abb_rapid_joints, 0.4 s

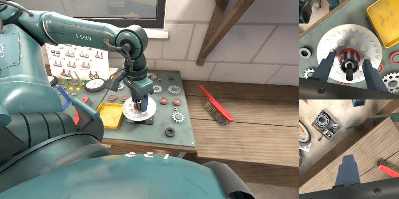R joints 134 62 -109 117 -63 99 -127, 361 -268 194, 0 0 -100, 0 100 0, 0. L joints 134 62 -117 138 -68 85 -129, 293 221 112, -1 0 -100, 32 95 0, 56. Torso joints 291. Base. Head 33 45. Camera 97 45 391, 59 39 -71, 55 -84 0
T_ROB_R: MoveAbsJ [134.1,62.0,-108.9,116.6,-63.0,99.5,-126.7], vmax, fine, tool0;
T_ROB_R: g_MoveTo 0.0;
T_ROB_L: MoveAbsJ [133.7,62.0,-117.0,137.7,-67.6,84.9,-128.8], vmax, fine, tool0;
T_ROB_L: g_MoveTo 56.1;
Set_torso [290.7];
Set_base [0.0,0.0,0.0];
Set_head [33.2,45.0];

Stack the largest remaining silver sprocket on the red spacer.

T_ROB_L: MoveAbsJ [138.3,61.4,-110.7,132.3,-58.6,92.5,-131.2], vmax, fine, tool0;
T_ROB_L: g_MoveTo 109.5;
Set_base [-0.1,0.0,0.0];
Set_head [33.1,45.0];
